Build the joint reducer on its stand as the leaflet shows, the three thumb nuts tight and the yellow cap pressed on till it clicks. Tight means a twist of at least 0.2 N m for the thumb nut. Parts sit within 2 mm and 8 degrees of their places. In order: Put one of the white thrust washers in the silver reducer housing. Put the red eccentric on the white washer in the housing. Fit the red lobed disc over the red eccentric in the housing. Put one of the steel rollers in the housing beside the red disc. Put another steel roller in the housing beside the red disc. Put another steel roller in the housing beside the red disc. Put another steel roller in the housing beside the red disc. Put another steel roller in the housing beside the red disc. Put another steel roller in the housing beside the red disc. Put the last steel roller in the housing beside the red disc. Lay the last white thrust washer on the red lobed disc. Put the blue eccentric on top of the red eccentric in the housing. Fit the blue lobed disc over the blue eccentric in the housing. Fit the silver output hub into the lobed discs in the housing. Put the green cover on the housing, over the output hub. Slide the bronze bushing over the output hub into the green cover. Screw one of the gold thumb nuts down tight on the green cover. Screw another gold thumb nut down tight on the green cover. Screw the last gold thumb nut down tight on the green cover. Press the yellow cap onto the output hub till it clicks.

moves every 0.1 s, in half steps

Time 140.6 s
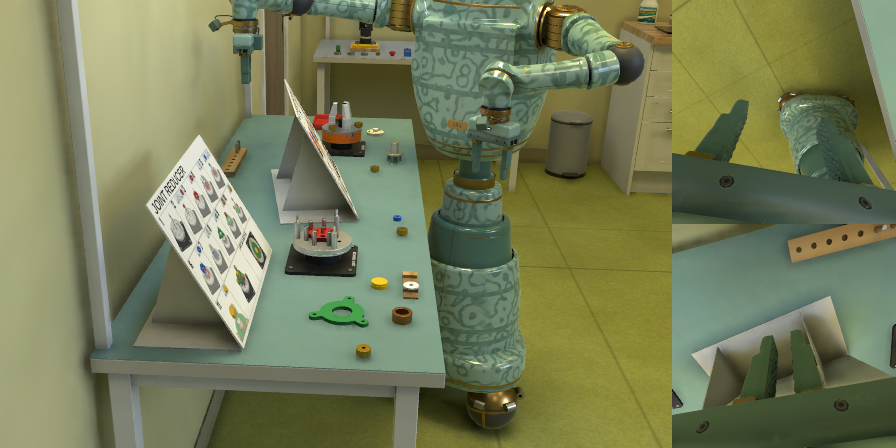C522 R446611770500600500507500600015e478565834 L595648689500600500428500570066e666583696

B470482500
B476485500
B481489500
B487493500
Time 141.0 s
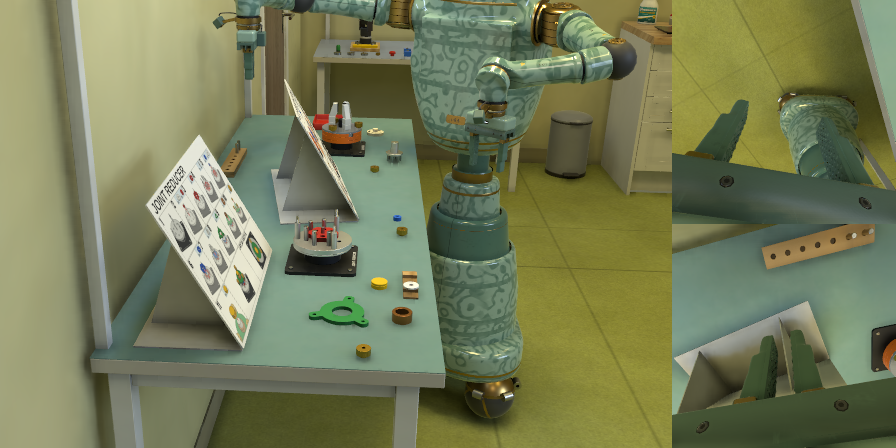C522 R447611782500600500507500600015e479565847 L595648702500600500428500570066e667583709

B493496500
hold
hold
hold
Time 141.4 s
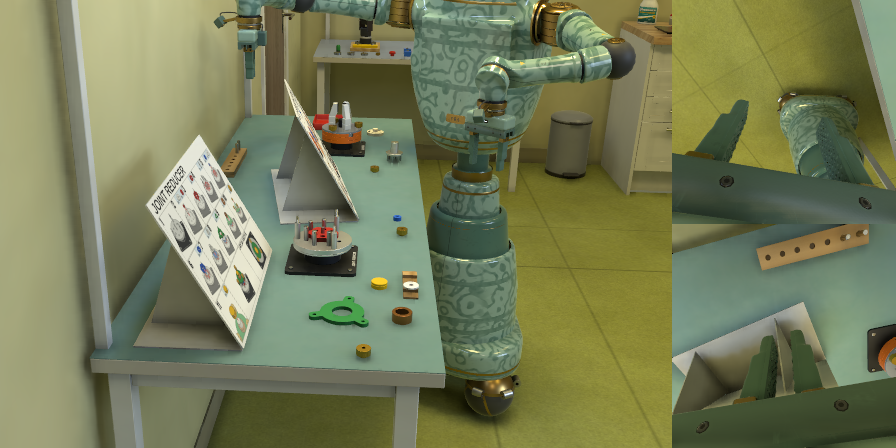C522 R447611784500600500507500600015e479565849 L596649704500600500428500570066e667583711

hold
hold
R497516514500500500507
R490536527
